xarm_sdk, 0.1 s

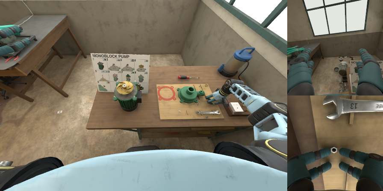R 440 -571 4, 0 0 -100, 7 100 0, 16, tips 19 -16 109, 19 16 109, -19 16 109, -19 -16 109. L 477 424 528, 100 4 -7, 3 -99 -14, 112, tips 19 66 131, 19 -66 131, -19 -66 131, -19 66 131. Base. Camera 122 -6 676, 53 -4 -84, -8 -100 0
right.set_servo_cartesian([439.6, -571.0, 3.6, -180.0, -0.1, 176.1])
right.set_gripper_position(121)
right.move_thumb(18.5, -16.2, 108.9)
right.move_index(18.6, 15.9, 109.2)
right.move_middle(-18.6, 16.0, 109.2)
right.move_ring(-18.6, -16.0, 109.2)
left.set_servo_cartesian([476.9, 424.4, 528.0, -117.1, -80.9, -60.8])
left.set_gripper_position(850)
left.move_thumb(18.6, 66.1, 131.0)
left.move_index(18.6, -66.1, 131.0)
left.move_middle(-18.6, -66.1, 131.0)
left.move_ring(-18.6, 66.1, 131.0)
base.move(0.0, 0.0, 0.0)

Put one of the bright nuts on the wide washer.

right.set_servo_cartesian([439.4, -571.3, 3.1, -179.9, -0.1, 176.1])
right.set_gripper_position(52)
right.move_thumb(18.5, -11.2, 108.9)
right.move_index(18.6, 10.9, 109.2)
right.move_middle(-18.6, 11.0, 109.2)
right.move_ring(-18.6, -11.0, 109.2)
left.set_servo_cartesian([476.9, 424.4, 528.0, -117.6, -81.0, -60.3])
left.move_index(18.6, -66.2, 131.0)
left.move_middle(-18.6, -66.2, 131.0)
